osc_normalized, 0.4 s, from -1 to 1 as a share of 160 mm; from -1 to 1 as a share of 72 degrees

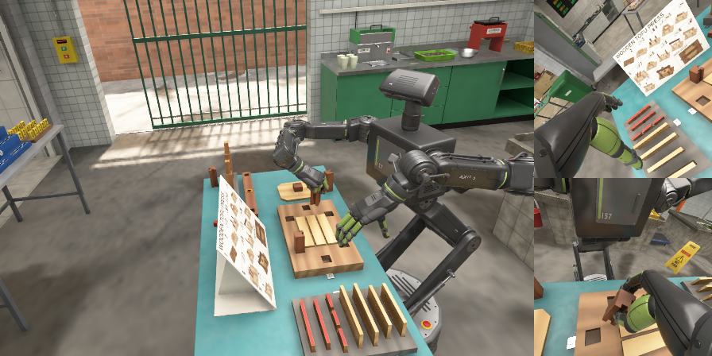R 355 -96 154, -24 -25 -94, -71 70 0, 23, tips 14 28 123, 24 66 125, 6 66 125, -10 42 56, -22 41 51. L 481 382 313, 0 0 -100, -94 34 0, 96, tips 15 12 123, 21 -106 124, 4 -106 125, -13 -107 122, -28 -104 102. Base. Camera 938 972 903, -29 -82 -49, -93 36 -6

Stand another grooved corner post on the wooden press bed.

[-0.245, 0.112, 0.002, 0.001, -0.004, 0.319, 0.83, 0.000, 0.000, 0.000, 0.000, 0.000, 0.000, 0.000, 0.000, 0.000, 0.000, 0.000, 0.000, 0.000, 0.000, 0.000, 0.000, 0.000, 0.000, 0.000, 0.000, 0.000, -1.00, 0.000, 0.000, 0.000, 0.000, 0.000, 0.000, 0.000, 0.000, 0.000, 0.000, 0.000, 0.000, 0.000, 0.000, 0.000, 0.000, 0.000, 0.000]
